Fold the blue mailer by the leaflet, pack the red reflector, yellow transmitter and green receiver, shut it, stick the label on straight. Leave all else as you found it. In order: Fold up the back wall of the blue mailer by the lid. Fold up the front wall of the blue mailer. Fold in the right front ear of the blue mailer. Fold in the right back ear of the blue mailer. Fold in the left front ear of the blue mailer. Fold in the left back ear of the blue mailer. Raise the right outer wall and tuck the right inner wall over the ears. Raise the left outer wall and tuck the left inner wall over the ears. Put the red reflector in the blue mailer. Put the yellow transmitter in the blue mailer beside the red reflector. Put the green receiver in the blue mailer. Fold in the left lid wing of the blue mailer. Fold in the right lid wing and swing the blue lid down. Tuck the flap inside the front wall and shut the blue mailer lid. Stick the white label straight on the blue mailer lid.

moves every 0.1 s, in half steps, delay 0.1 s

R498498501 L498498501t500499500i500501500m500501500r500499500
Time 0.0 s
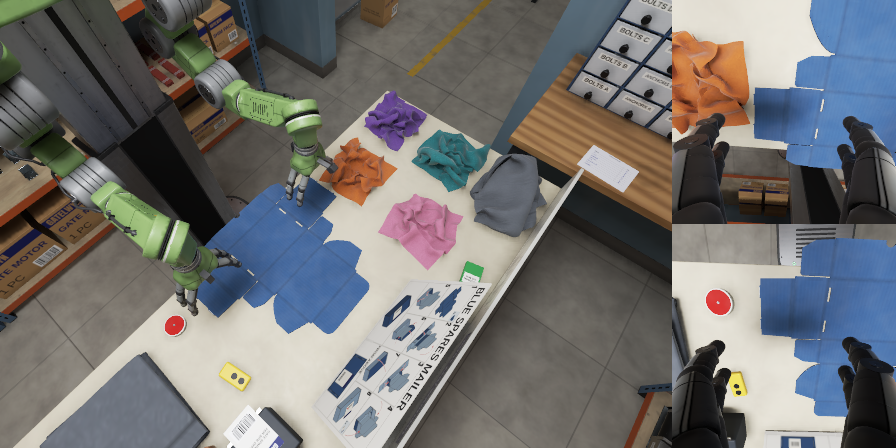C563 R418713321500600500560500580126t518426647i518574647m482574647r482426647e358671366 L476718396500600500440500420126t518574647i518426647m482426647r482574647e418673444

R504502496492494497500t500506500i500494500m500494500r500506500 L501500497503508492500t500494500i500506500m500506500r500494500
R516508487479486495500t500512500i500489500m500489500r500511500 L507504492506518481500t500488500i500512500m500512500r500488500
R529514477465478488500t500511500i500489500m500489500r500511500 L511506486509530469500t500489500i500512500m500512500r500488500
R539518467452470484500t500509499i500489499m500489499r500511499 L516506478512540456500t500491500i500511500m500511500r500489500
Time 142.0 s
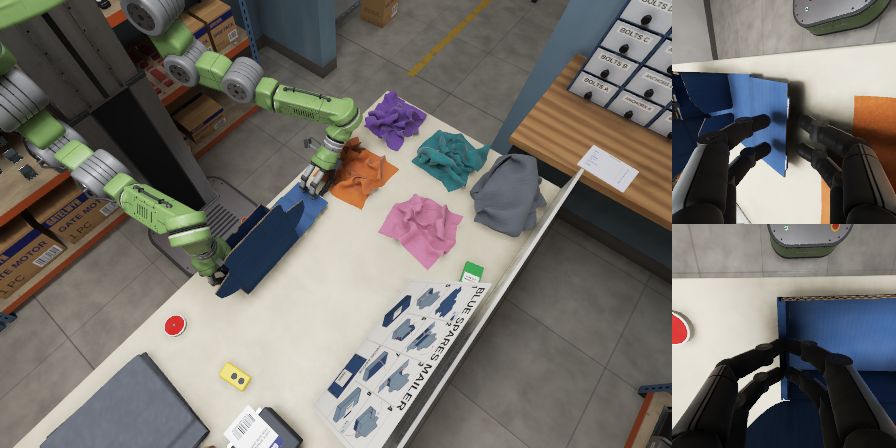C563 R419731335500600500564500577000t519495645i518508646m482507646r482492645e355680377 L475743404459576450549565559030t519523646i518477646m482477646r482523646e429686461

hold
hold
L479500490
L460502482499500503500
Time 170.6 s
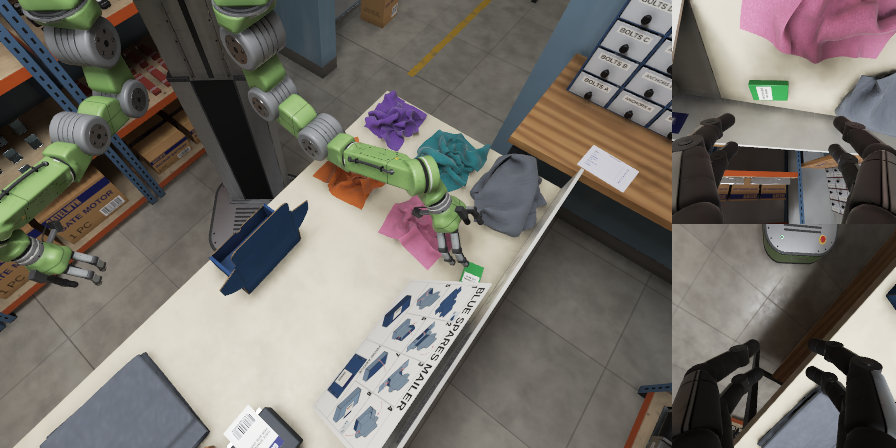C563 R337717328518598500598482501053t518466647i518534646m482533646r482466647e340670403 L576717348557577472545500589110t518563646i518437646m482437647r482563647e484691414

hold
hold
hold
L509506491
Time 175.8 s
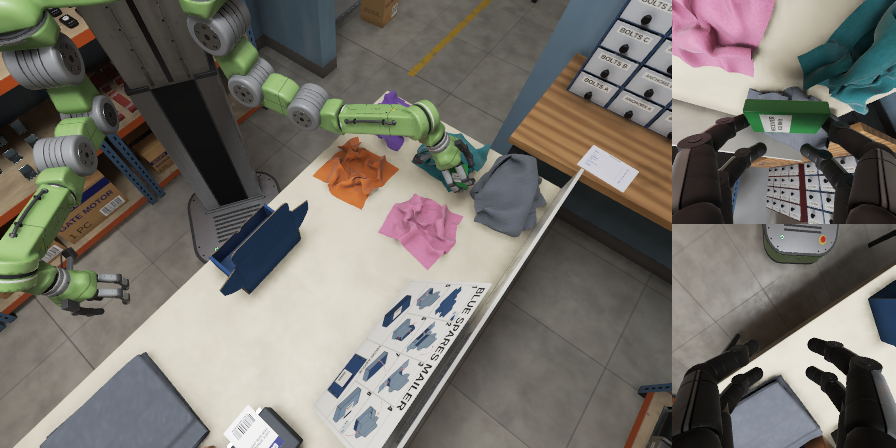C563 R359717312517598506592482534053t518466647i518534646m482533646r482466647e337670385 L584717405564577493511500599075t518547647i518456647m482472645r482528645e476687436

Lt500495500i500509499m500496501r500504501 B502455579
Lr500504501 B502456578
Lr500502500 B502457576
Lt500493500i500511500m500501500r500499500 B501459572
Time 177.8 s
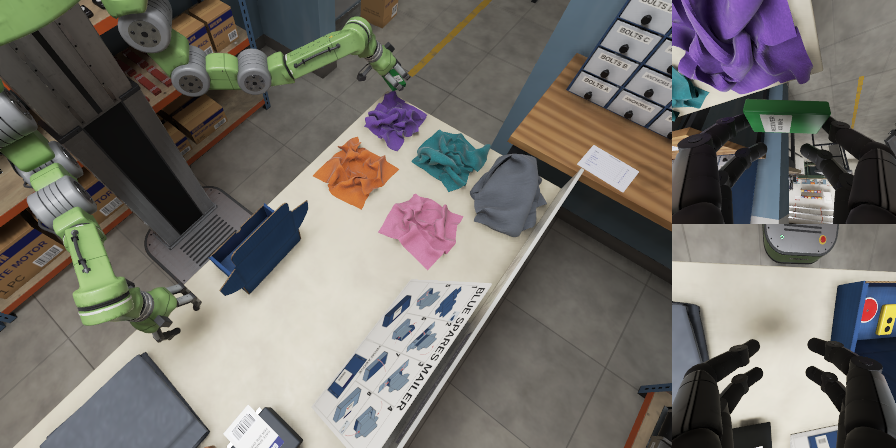C563 R401717303511598513562482577053t518466647i518534646m482533646r482466647e345670353 L546717499559577527459500591075t518548647i518456647m482472645r482528645e435687471

Lt500495500m500497501
R496500500503504501500t500503500i500497500m500498500r500503500 L493498495t500494500i500510499m500499500r500501500
R491502504510512502500t500504499i500495499m500495499r500506499 L479498477500502500500t500493500i500512499m500501500r500498500
R484504508518524504500t500501500i500499500m500500501r500501500e499496489 L461500454500504500500t500492500i500513499m500503499r500497499
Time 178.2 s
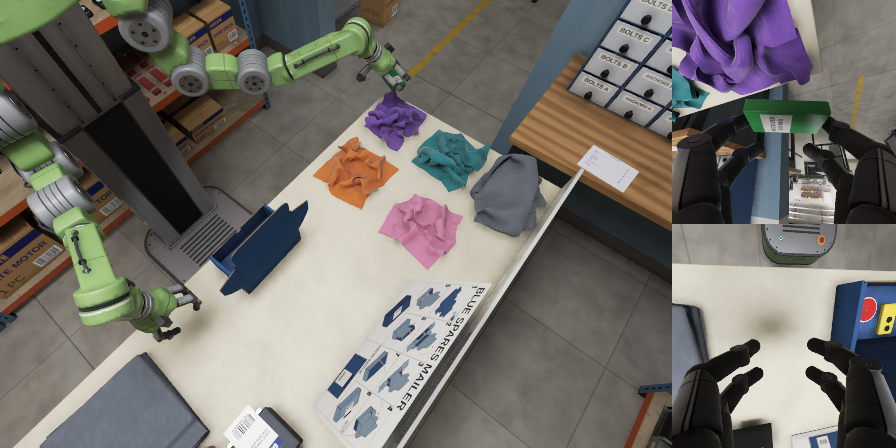C563 R401717304511598515564481575050t518467647i518533647m482533646r482467647e345670353 L545717498559577526459500591076t518548647i518456647m482469646r482531646e434687471

R475506513529538508500t500502500i500497500m500498500r500503500e497500481 L442502429500506500500
R471510514536548509500t500500501i500500501m500500501r500499500 L426504412500508500500i500512499
R470510515538552510500t500501500e489496479 L421506405500510500500t500493500i500511499m500499500r500501500
R471510517538552510500r500499500e486504480 L423508405500510500500i500510500r500502501e462522483
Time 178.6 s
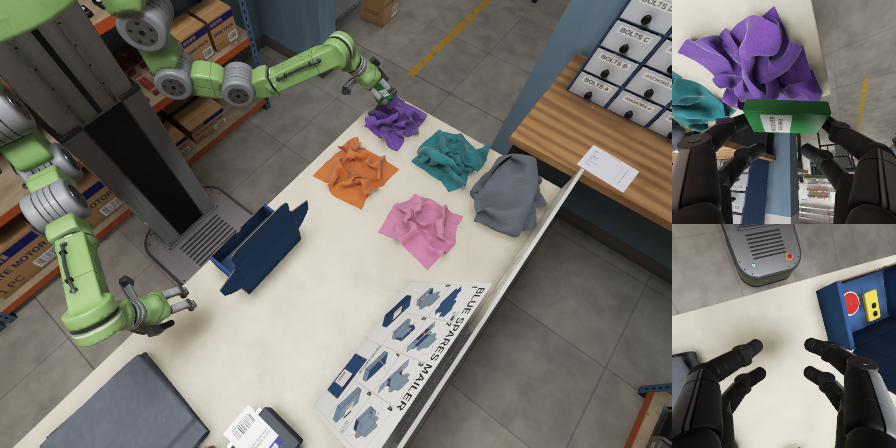C563 R396719307513594533584472547046t518469647i518531647m482531647r482470646e344668350 L532718482560576523464500593076t518548647i518456647m482471645r482529645e423693465

R477510521537550511500e486506485 L424506406500510500500t500494500m500497501r500503501
R489512528538550512500e487508491 L423506405499510498500
R506514539539552512500e488520499 L423508405498508501500t500493500i500511499m500499500r500500499
R523512546538552510500e491530509 L424508406499508503500t500492500i500512499m500502500r500498500
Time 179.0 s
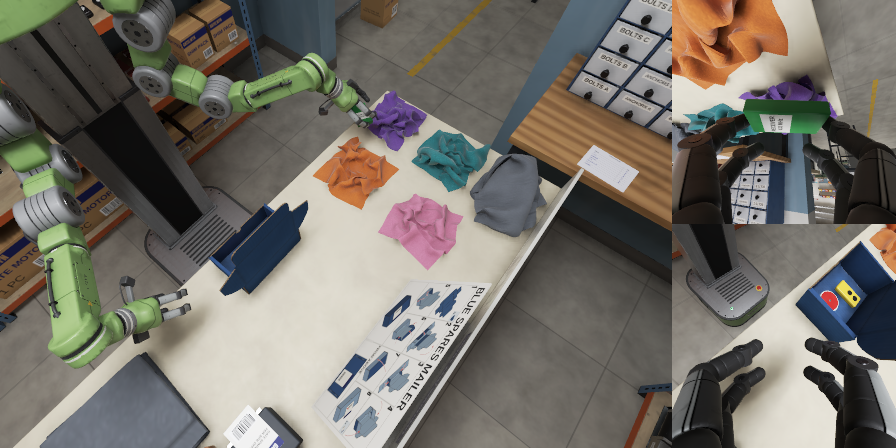C563 R393721313522583552596473503046t518469647i518531647m482531647r482469646e341670347 L515719461562576519470500595076t518548647i518456647m482469646r482531646e407699460

R535514552538552510500 L424510406500510500500t500491500i500514499m500504499r500497499
R541514555538552510500 L424508406500510500500r500497500
R542512557538550510500 L424506406498510501500t500492500i500513499m500501500r500499500
R540512556536548509500 L424508406498510501500t500493500i500511499m500498500r500501500
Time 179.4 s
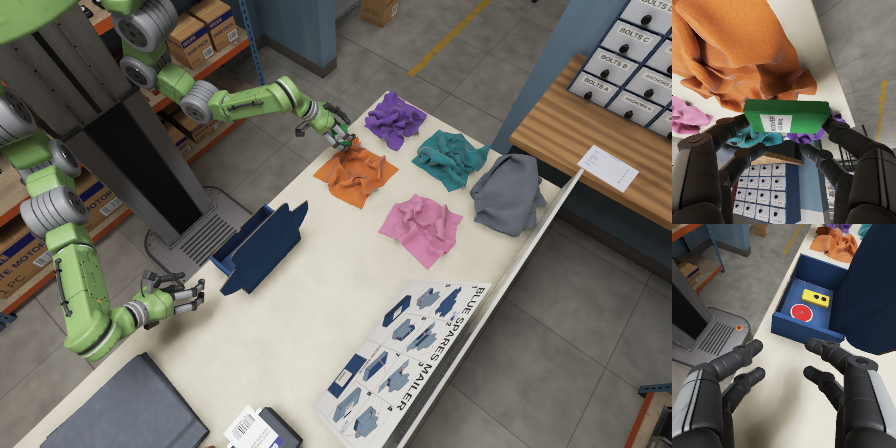C563 R402724324539568562590486459046t518469647i518531647m482531647r482469646e339676351 L499721440563576515477500597075t518547647i518456647m482472645r482528646e394702458

R531510545528538506500 L424508406499508503500t500494500i500510499m500497500r500503500
R522508529518526504500 L425508404499508503500t500495500i500509499m500496500r500504500
R509502513510514502500 L425508404500510500500t500494500
L423508405500510500500t500493500i500512499m500501500r500499500
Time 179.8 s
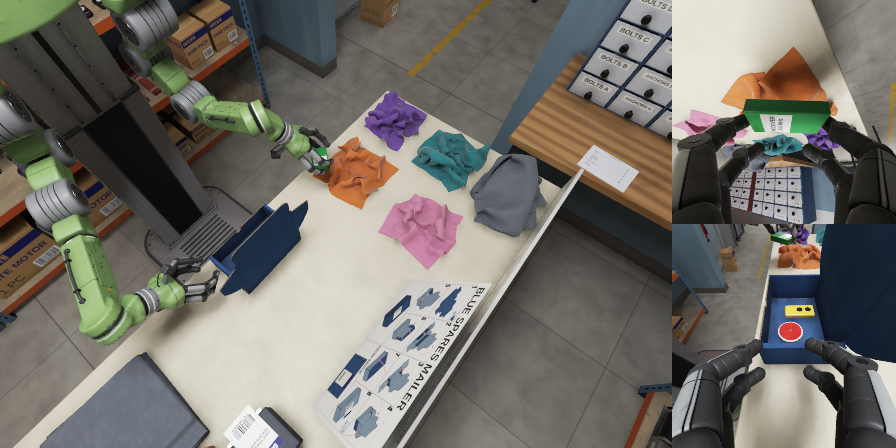C563 R408725333551559562577500437046t518469647i518531647m482531647r482469646e336680358 L483723419564576511483500599076t518548647i518456647m482469646r482531646e387702458

L424508406498510501500t500490500i500515499m500505500r500495500
L426506405498514501500t500488499i500517498m500508499r500492499
L425502404498524501500t500489499m500505499r500495499
L426500405499532503500t500491500i500514499m500501500r500499500
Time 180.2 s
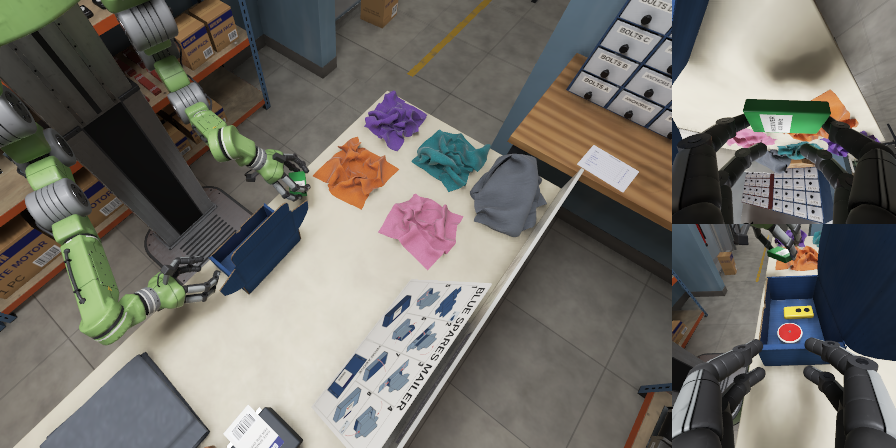C563 R408725333552558562577500436046t518469647i518531647m482531647r482469646e335680359 L466724398565576505493500600075t518547646i518456647m482474645r482526645e385702457

L427500404501542502500t500493500i500512499m500496501r500504501
L429498404500548500500t500494500i500510499m500494501r500506501
L429496404498550501500t500494500i500509500
L429494404498550501500t500495500m500496500r500504500
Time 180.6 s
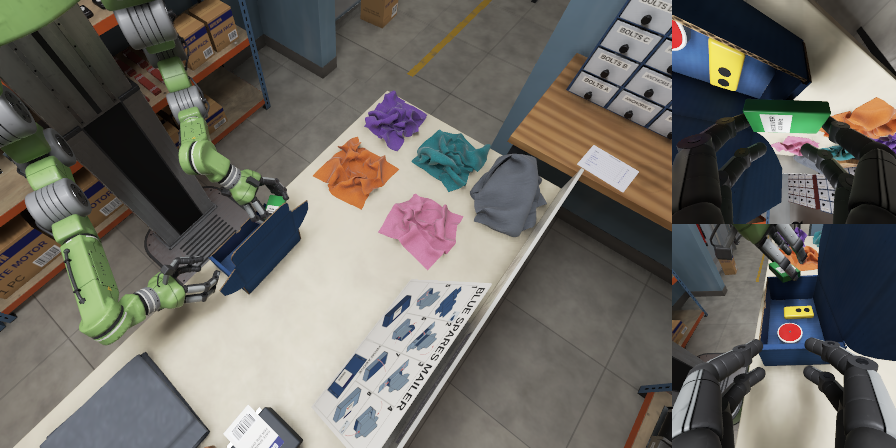C563 R408725333552558562577500436046t518469647i518531647m482531647r482469646e335680359 L451724377563576485524499597076t518548646i518456647m482471646r482529646e384702454

L429496404498550501500
L431502407498548501500t500493500i500511499m500501500r500499500
L443522423500540500500t500491500i500514499m500505500r500495500
L458544443500530500500t500489500i500517498m500507499r500493499
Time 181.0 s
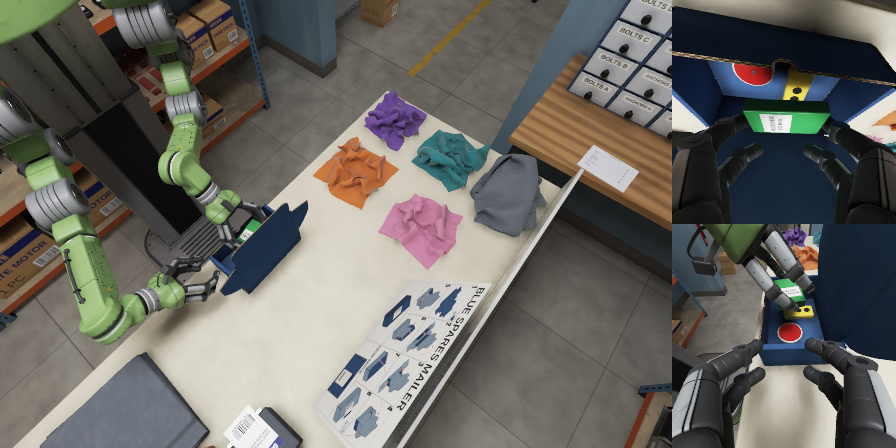C563 R408725333552558562577500436046t518469647i518531647m482531647r482469646e335680359 L436725356554576465555499583076t518547646i518456647m482469646r482531646e384702450

L477562471498518501500i500516498m500505499r500495499
L492564493t500492500i500513499m500499500r500501500
L499550503t500493500i500511499m500496501r500504501
L501528502t500494500i500510499m500495501r500505501
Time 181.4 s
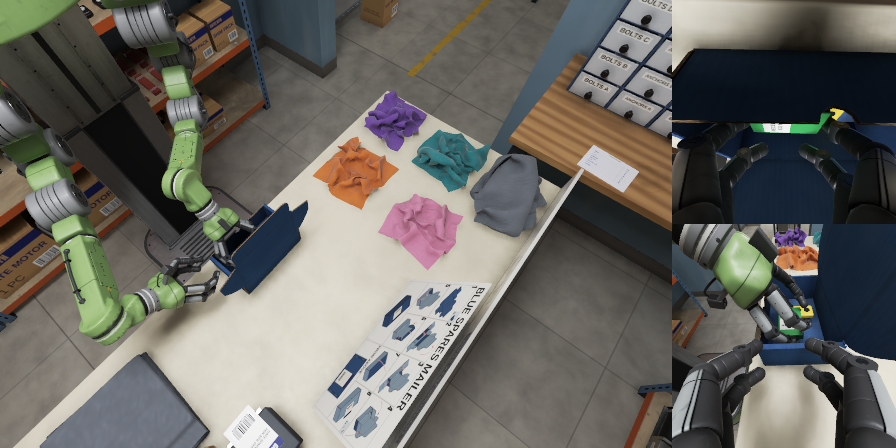C563 R408725332552558562577500436046t518469647i518531647m482531647r482469646e335680359 L432737350550576459564499577075t518547647i518456647m482473645r482527645e384705449

L499512503t500495500i500509500m500496501r500504501
Lm500497500r500503500
Lm500499500
Lt500493500i500512499m500502500r500498500
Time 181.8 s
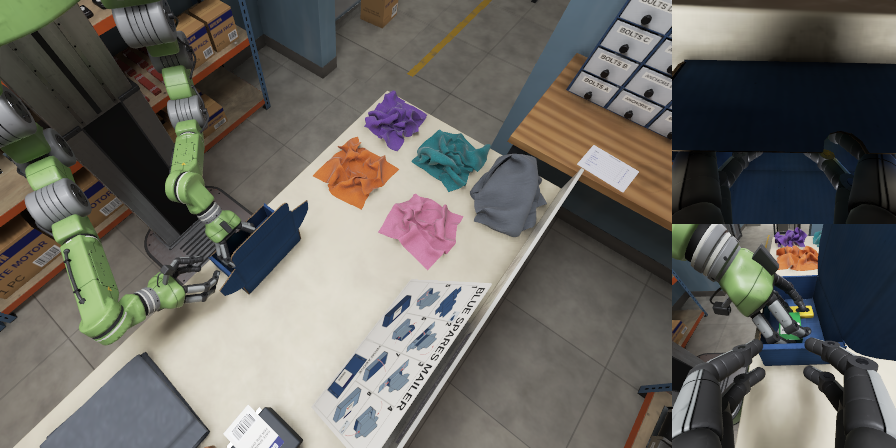C563 R408725333552558562577500436046t518469647i518531647m482531647r482469646e335680359 L432740350550576459564500577076t518548647i518456647m482468646r482531646e384706450

Lt500490499i500515498m500505499r500495499
Li500516498m500506499r500494499
R502498504 L501500502t500491500i500514499m500503499r500497499
R503498505 L502500504t500492500i500512499m500499500r500501500
Lt500493501i500510500m500496501r500504501
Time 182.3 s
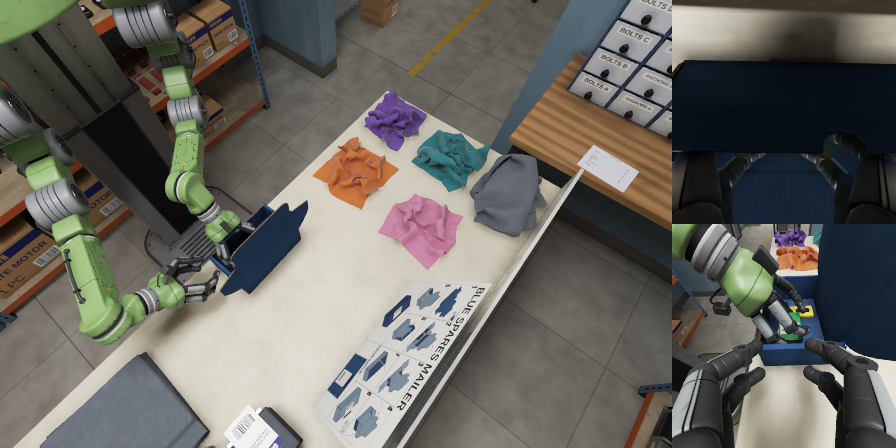C563 R409725333552558562577500436046t518469647i518531647m482531647r482469646e335680359 L432740350550576459564500577075t518547646i518456647m482473645r482527645e384706450

Lt500494500i500509499m500495501r500505501
Li500508500m500496501
Lt500495500
Lt500498500i500504500m500501500r500499500
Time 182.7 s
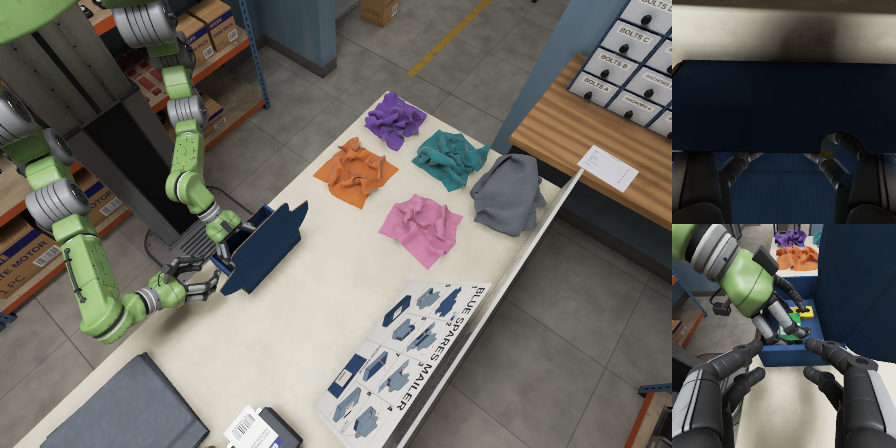C563 R409725333552558562577500436046t518469647i518531647m482531647r482469646e335680359 L432740351550576459564500577076t518547647i518456647m482469646r482531646e384706450

L499502503t500501500i500501500
Li500499500m500501500r500499500
Lt500502500i500498500m500499500r500501500
L501500502t500503500i500498500m500497500r500503500
L501496502t500505500i500496500m500495500r500505500
L499478503t501511500i500491500m500485500r500516500
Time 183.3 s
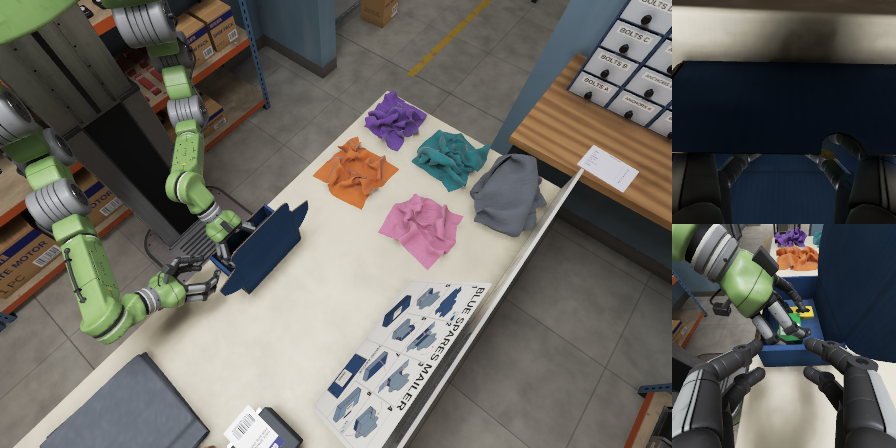C563 R409725333552558562577500436046t518469647i518531647m482531647r482469646e335680359 L432740351550576459564499577080t518549646i518453647m482469646r482531646e384706450

L500452504t501508500m500480500r500520500
L510430515503496510500t500503500i500496500
L523416533505492524500t500497500i500500499r500509500
L542434562505486538500t500495500i500501500
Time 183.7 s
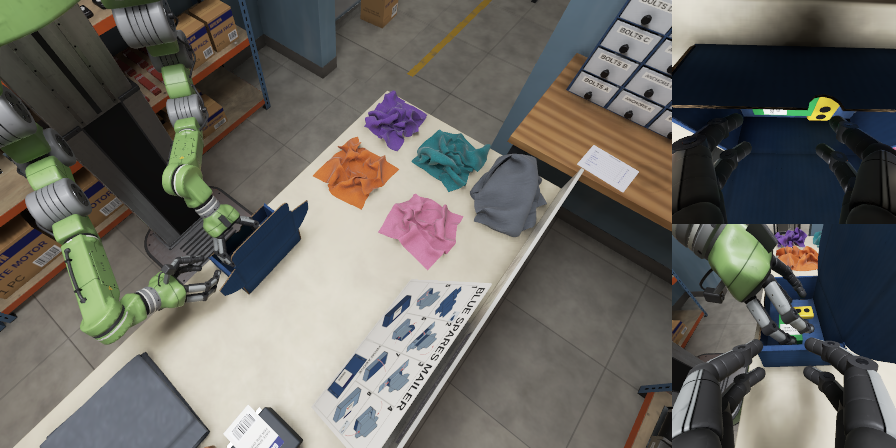C563 R409725333552558562577500436046t518469647i518531647m482531647r482469646e335680359 L433731352548578460563501578097t519558647i518446647m482451647r482549646e384703449

R499500503 L561468590505480546500i500501500
L572486607503474550500
L572490612500472549500t500499500e532474511
L569490611498472546500e538486505
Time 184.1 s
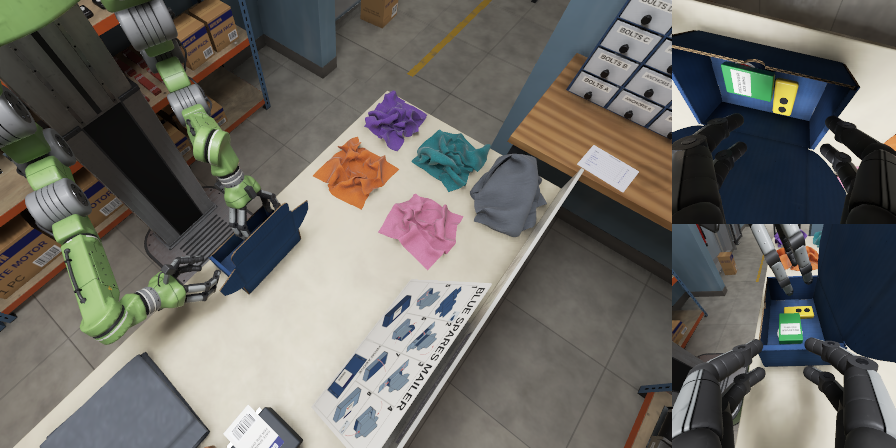C563 R409725333552558563577500436046t518469647i518531647m482531647r482469646e335680359 L444723369526591467549517586091t518554646i518447647m482448646r482553647e389695450

L570492608497472542500e541482506
L567492603495468543500
L562492592493466544500e555476506
L548496563491464545500
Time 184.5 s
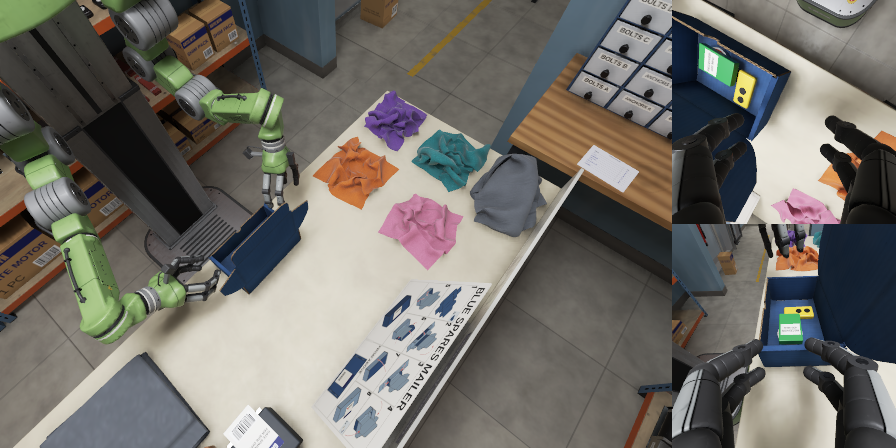C563 R409725333552558562577500436046t518469647i518531647m482531647r482469646e335679359 L458721392501594467521532592090t518553646i518447647m482447646r482553647e397690452

L532498529489460546500
L521496507486460547500e544482503
L515496499483460547500e540496504
L515498499482460545500
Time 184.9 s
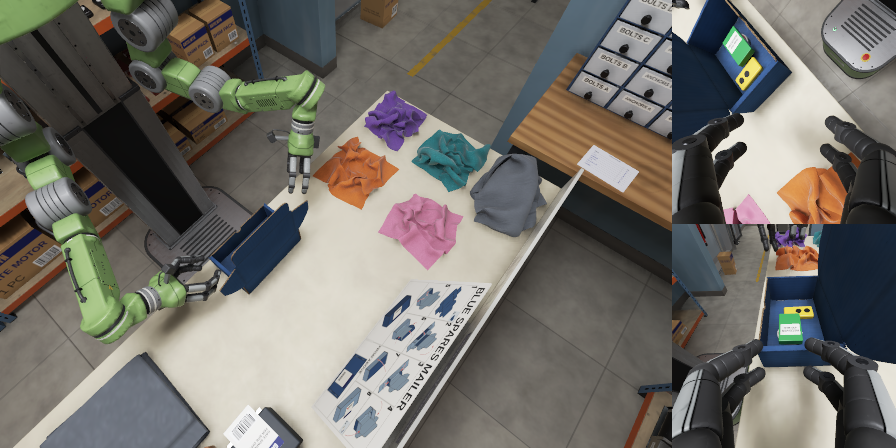C563 R409725333552558562577500436046t518469647i518531647m482531647r482469646e335680359 L466720400479587455481541589090t518553646i518447647m482447646r482553647e408686453

L513500500480462544500
L516500496478464545500
L518496491478464545500
L525494483478466545500
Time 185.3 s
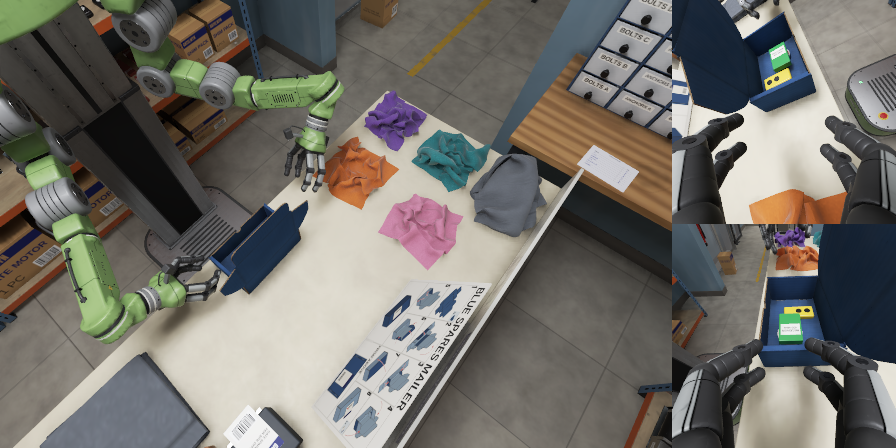C563 R409725333552558562577500436046t518469647i518531647m482531647r482469646e335680359 L469720399467569435443540572090t518553646i518447647m482447646r482553647e415684456

L530494476478466545500
L534490469480466548500
L537490466482466554500
Re502498499 L547494452487470549500e544512489
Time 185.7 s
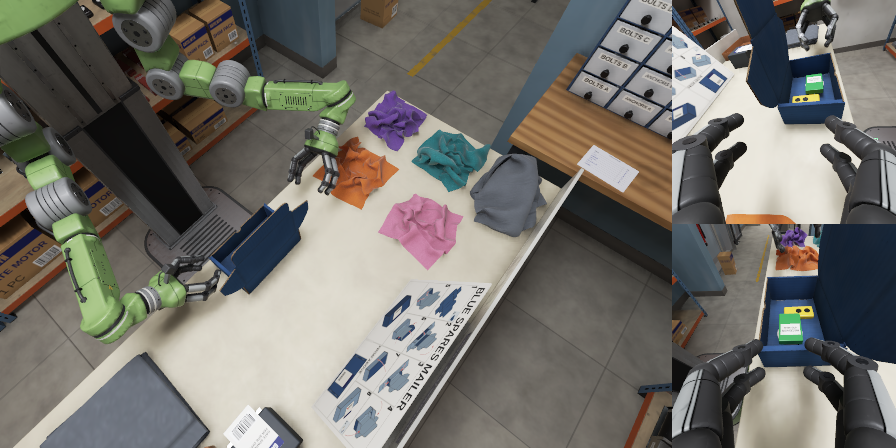C563 R409725333552558562577500436046t518469647i518531647m482531647r482469646e335680359 L476717393466545417415523548090t518553646i518447647m482447646r482553647e421684457

L556500434489476541500
L554502430493484526500
L544502440
L524504463500498500500
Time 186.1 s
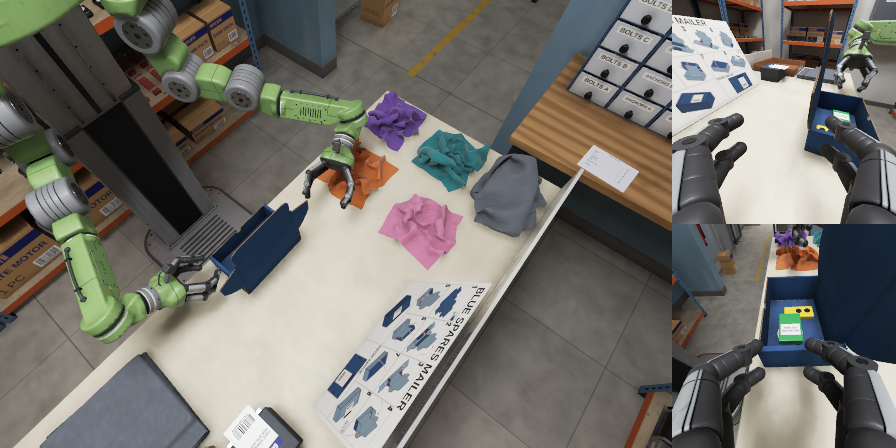C563 R409725333552558562577500436046t518469647i518531647m482531647r482469646e335679359 L488717380469527409405497531090t518553646i518447647m482447646r482553647e433685452

L506502486
hold
hold
hold
